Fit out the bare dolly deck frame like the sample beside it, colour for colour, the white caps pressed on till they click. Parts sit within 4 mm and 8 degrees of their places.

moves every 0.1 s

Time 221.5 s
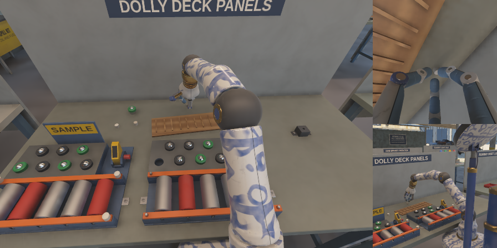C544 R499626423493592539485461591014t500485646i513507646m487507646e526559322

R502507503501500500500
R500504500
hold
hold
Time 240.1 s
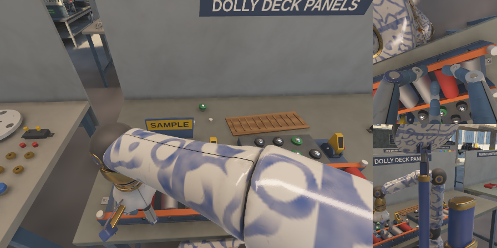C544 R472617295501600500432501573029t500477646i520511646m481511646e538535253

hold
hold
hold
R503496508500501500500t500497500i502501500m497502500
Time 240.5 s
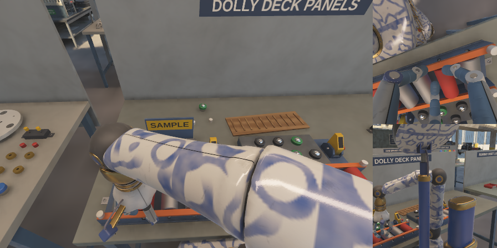C544 R472617295501600500432501573030t500477646i520512646m481511646e538535253

R506491519500503500500
R511488535500505500500i502501500
R516486549500507500500
R519484556500508500500
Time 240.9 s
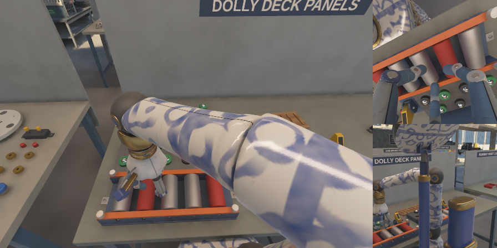C544 R477611312500600499439501579035t500474646i522513646m478513646e536535257

R519483557501508500500
R519482557501508500500
R519482558501508499500
R519483558501508499500
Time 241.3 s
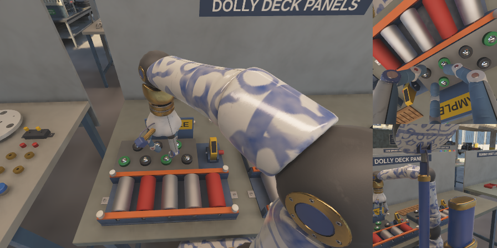C544 R485603337500600499449501586035t500474646i522513646m478513646e531535269

R519484558501508500500
R519487557501509500500
R519490557501509500500
R519494558501508500500
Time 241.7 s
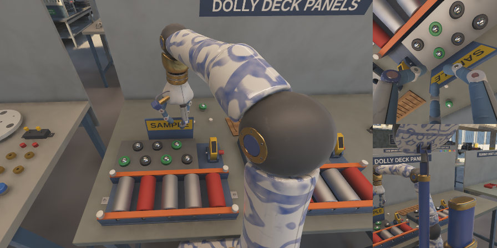C544 R493598362500600499460501592035t500474646i522513646m478513646e527539287

R519498558501508500500
R519505558501508500500
R518512557501508500500
R518521557501508500500
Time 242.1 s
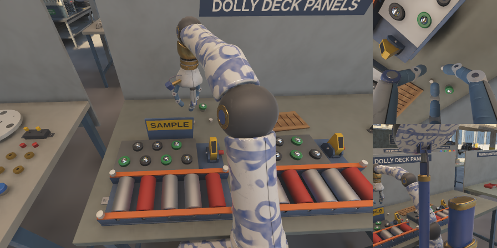C544 R502601387500600499472501596035t500474646i522513646m478513646e525549308

R517530553501508500500
R512536540502506500500
R507539525502504500500
R503539512
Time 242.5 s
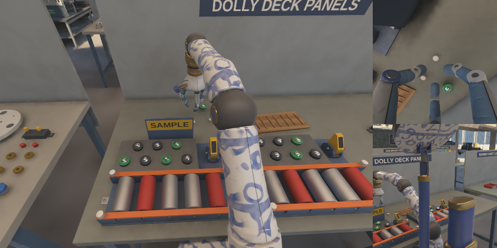C544 R506614402500600499479501598035t500474646i522513646m478513646e524561324

R500539504
R499533499
R499525499
R499514500500500500500
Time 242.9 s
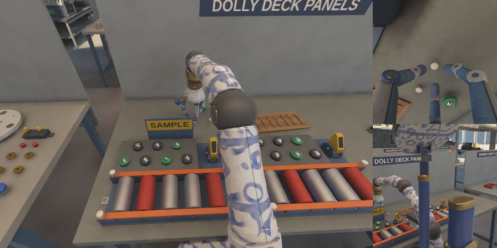C544 R506629403500600500479500598035t500474646i522513646m478513646e524562324

R500505500
hold
hold
hold
hold
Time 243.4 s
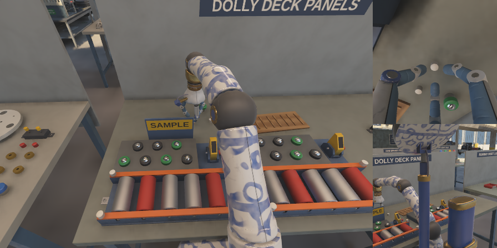C544 R507630403500600500479500598035t500474646i522513646m478513646e524562324

R499508499t500504500i496498500m504497500
R499517499
R499518500t500504500i496498500m504497500
R500515500t500504500i496498500m504498500
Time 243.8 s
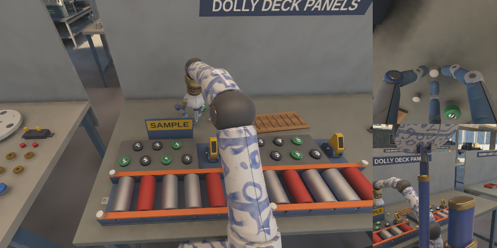C544 R506636403500600500479500598026t500479646i518511646m482510647e524562325

R500509499t500504500i496498500m504498500
R500504500t500504500i496498500m504498500
Rt500504500i496498500m504498500
Rt500504501i496497500m504498500
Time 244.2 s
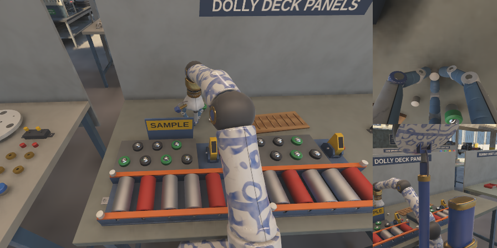C544 R506638403500600500479500598017t500483646i514509647m486508647e524563325

Rt500502501i496497500m502499500
Rt500498500i498499500m500500499
Rt500504498i495497497m506496497
Rt500509495i491495494m511493494
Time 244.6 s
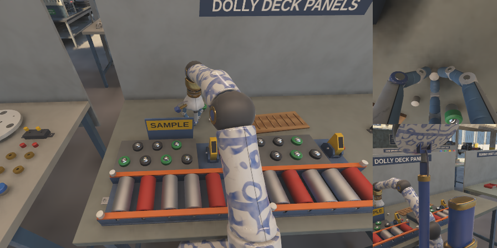C544 R506638403500600500479500598014t500484647i512507647m487508646e524563325

Rt500509496
hold
hold
hold
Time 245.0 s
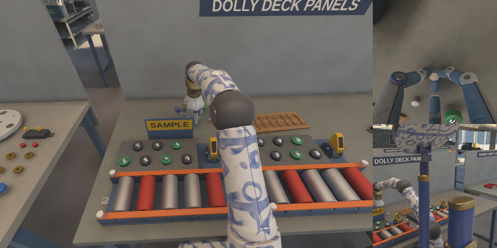C544 R506638403500600500479500598013t500485646i512507646m487508646e524563325

R500489500
R501477499
R505469493500499499500
R512466484500498499500
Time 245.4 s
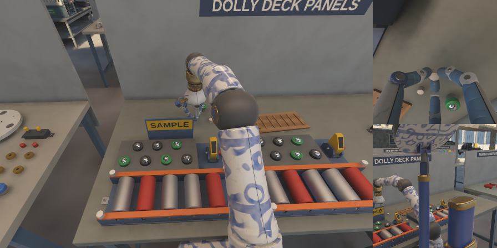C544 R507630402500600500479500598013t500485646i512507646m487508646e525560323

R522465471500496500500
R530467459500494500500
R535471453499493500500t500509496i491495495m511493494
R536475451499493500500t500510495i490494494m512492493
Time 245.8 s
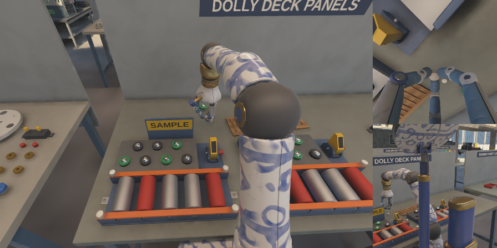C544 R521615383500600501470499595013t500485646i512507646m487508646e531546306

R536483451499493500500t500511495i488493494m513491493
R536491450499493500500m513491492
R536498451499493500500
R536503451499493499500
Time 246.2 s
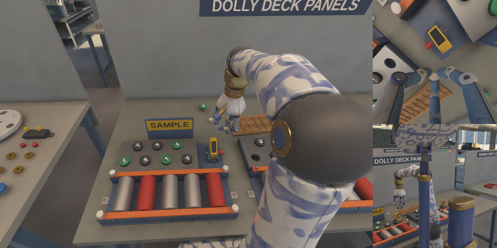C544 R536612362500600501460499592012t500485646i511507646m487507646e536537284

R536507451499493499500
R536509450498493500500
R536510451498493500500
R533511455499493500500
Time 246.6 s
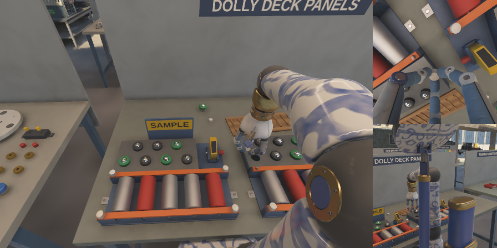C544 R552616341500600501451499587012t500485646i511507646m487507646e536535265

R525511465499495499500
R516510478499497499500
R509506490
R503503497t500509496i491494495m511492494
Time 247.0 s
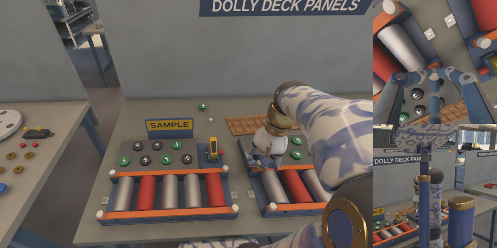C544 R558620333500600501447500585012t500485646i511507646m487507646e536535258

Rt500508496i493495496m509493495
hold
hold
R500504501
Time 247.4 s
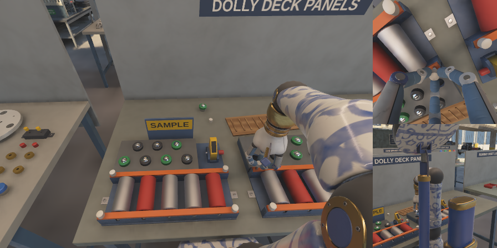C544 R558620333500600500447500585013t500485646i512507646m487507646e536535258

R500508502499500500500
R500510501
R500509500
hold
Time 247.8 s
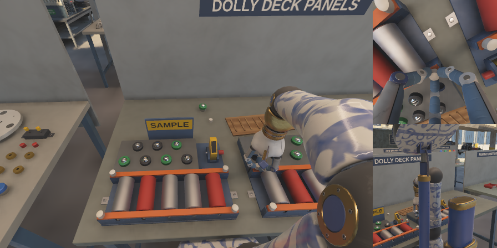C544 R558624333500600499447501585013t500485646i512507646m487507646e536535260

R500501500
R500500500
hold
Rt500506497i494497497m506495496
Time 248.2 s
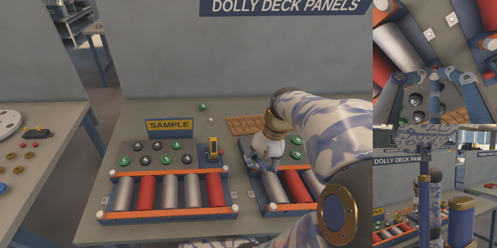C544 R558624333500600499447501585013t500485646i512507646m487507646e536535260

R500502500t500502499i498499499m502498499
R500503500t500499500i501500500m499500500
Rt500499500i501500500m499501500
Rt500498500i502501500m499501500
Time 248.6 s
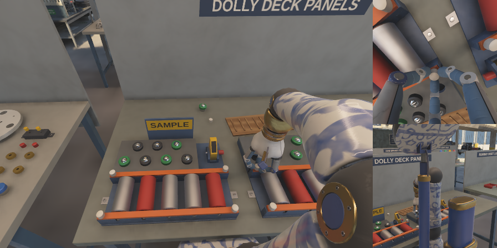C544 R558625333500600499447501585016t500483646i513507646m486508647e536535261

R501500499t500498500i502501500m498501500
R501499499t500495500i506503500m495503500
R501495499i506503500
R500491500i504503500
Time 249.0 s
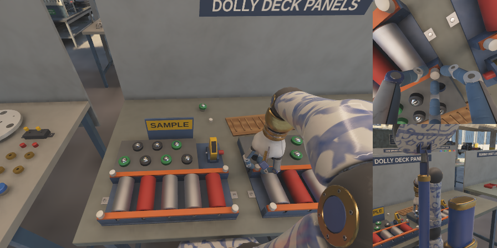C544 R558624333500600499447501585027t500478647i518510646m481511647e536535260

R500489500i502502500
R500489501t500499500
R500493500
hold
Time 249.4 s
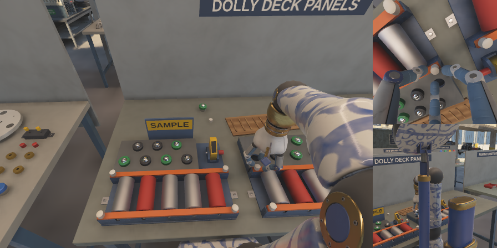C544 R558620333500600499447501585029t500477647i520511646m480511647e536535259

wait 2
Rt500505500i496498500m505497500
R500501500
Rt500505500i496498500m505497500
R500501500t500505500i496497500m505497500
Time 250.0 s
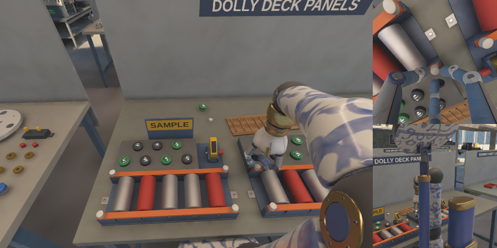C544 R558620333500600499447501585020t500482647i516510646m485509647e536535259

R500502500t500505500i496498500m505497500
Rt500505500i496497500m505497500
R500501500t500505500i496498500m505497500
R500501500t500505500i496497500m505497500
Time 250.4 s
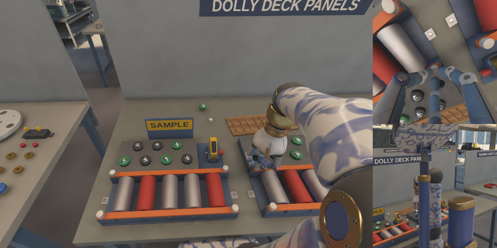C544 R558621333500600499447501585010t500487647i512507647m490506647e536535259

R500504500t500505500i496497500m505497499
R500506500t500505500i496497500m505497499
R500508500t500505500i495498500m501499500
R500511499i495498500
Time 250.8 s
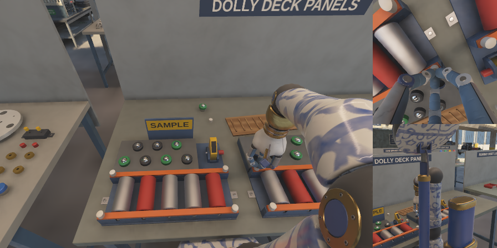C544 R558622333501600500447500585000t500492647i509504647m494504647e536535260

R500514499t500506496i492496495m508495495
R500516499t500506496
hold
hold
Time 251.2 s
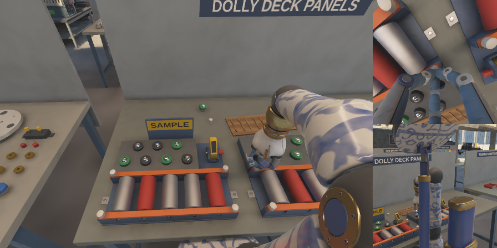C544 R559623334501600501447500585001t500493647i508505646m493504646e536535260

R500510499
R500506499
R500505499
hold
Rm508495496
hold
R500504499t500505497
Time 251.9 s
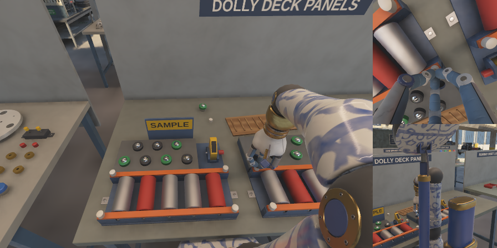C544 R559622333501600500447500585000t500493647i508505646m493504646e536535260

R500496499t500498499i500500499m501499499
R499488500t500483501i512507501m487507501
R496486508501501500500t500479501i521512501m478512501
R493489519501502500500t500478501i519511501m479512501
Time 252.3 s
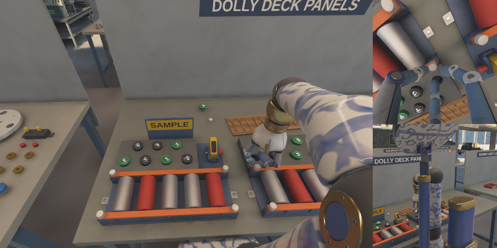C544 R557618336501600500448500586032t500475647i521512647m480512647e536535259

R486493535502505501500t500487500i512507500
R481497549503507501500
R478501556503507500500
R476504558504508500500
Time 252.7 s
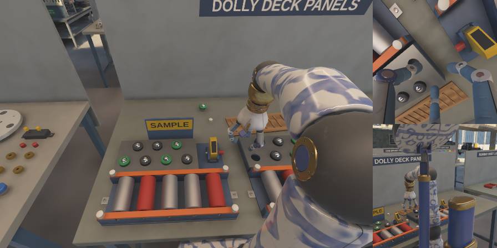C544 R549617357500600503457497590051t500466647i529517647m471517647e537536274

R476505558504508501500
R477506558504508501500
R477508558505508501500
R476509558505508501500
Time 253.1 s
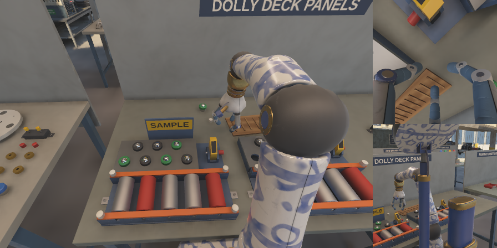C544 R538619382500600508468492594052t500466647i529517647m470517647e537541295

R477510558505508502500
R477510558505507502500
R477510558505507501500
R477510559505508501500
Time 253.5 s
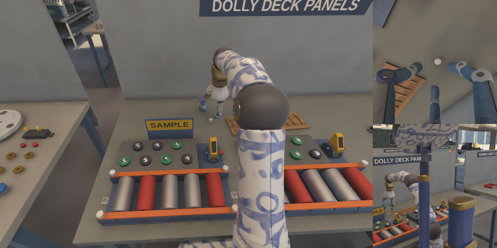C544 R529623404499599513478487597052t500466647i529517647m470517647e533553315

R478509558504508502500
R479508555504507502500
R484507542504505501500
R489505526503504500500
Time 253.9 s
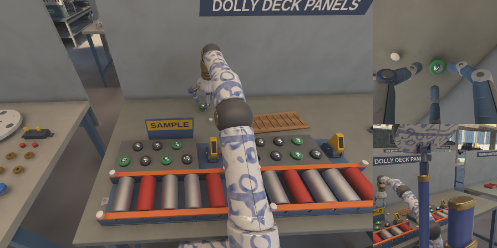C544 R520626426498599517489483598052t500466647i529517647m470517647e529575335

R496502512
R499501505
hold
hold
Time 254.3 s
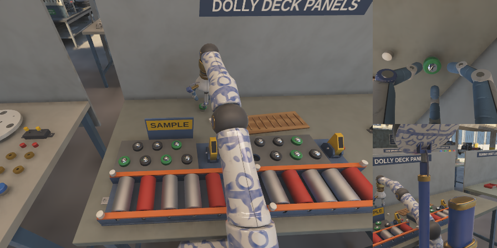C544 R519627429499598518490482598052t500466647i529517647m470517647e528581338

R500509500t500504500i497499500m503498500
R500517500499500501500t500506500i495497500m505497500
R500518500t500506500m505497500
R500515500499500500500t500506500i495497500m505497500
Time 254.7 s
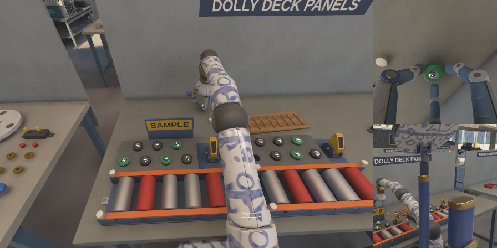C544 R519633429498599517490483598041t500472647i525514647m475514647e528580338

R500509500t500502500i495497500m505497500
R500504500i495497500m505497500
Rt500505498i495497498m505497498
Rt500513495i488493494m513493494
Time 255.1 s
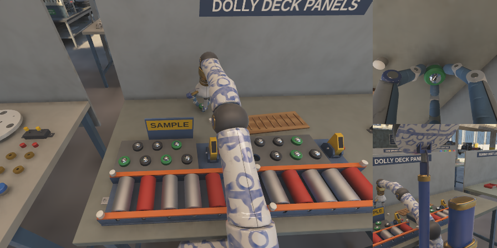C544 R519635429498599517490483598036t500474647i523513647m477513647e528580338

Rt500519492i480489489m521489489
Rt500519492i478488488m522487488
Rm522487488
hold
R500499500
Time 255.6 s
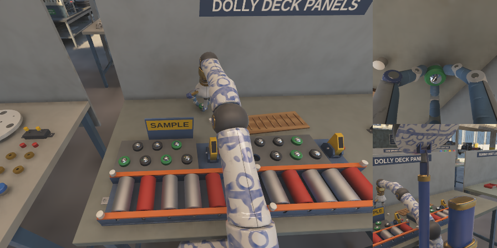C544 R519635429498599517490483598034t500476646i522513646m478512647e528580338

R500492500
R501485499501499500500
R505483492500497500500
R510484482499495500500
